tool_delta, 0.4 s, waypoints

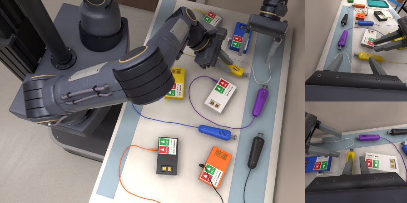R 246 764 413, 73 63 -26, -34 0 -94, 20. L 334 761 447, -26 62 -74, -94 0 33, 77. Base. Camera 1626, 1 94 35, 100 -1 0

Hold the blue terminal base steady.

R499495503501500500500 L494500497500500500500 B500500500
